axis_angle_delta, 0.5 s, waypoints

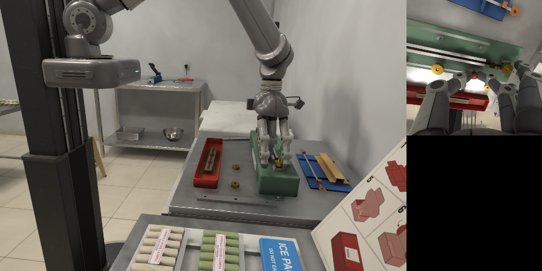R 614 -73 93, 1 -5 -100, 17 -98 5, 7, tips 0 -16 175, 30 95 177, 0 14 178, -30 95 176. Base. Camera 499 -794 366, -10 94 -32, 99 11 3

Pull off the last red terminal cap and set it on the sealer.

position: 0.0 0.0 -0.6; gripper: 0.0; thumb: 0.0 3.4 -1.9; index: 0.0 0.0 -0.1; middle: 0.0 -5.1 -3.7; ring: 0.0 0.0 0.0
base: 0.0 0.0 0.0
